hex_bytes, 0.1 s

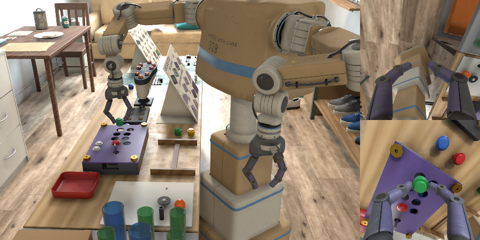R -260 646 1391, 0 100 0, 89 0 45, 29, tips 0 -23 146, 0 23 146. L 213 586 840, 0 100 0, -99 0 -17, 32, tips 0 24 146, 0 -24 147. Base. Camera 749, -1 43 90, 100 2 0

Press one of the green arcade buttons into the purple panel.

8017F884B80D825800E42800800800800800800800800800800800800BEA800800800800800800800800800
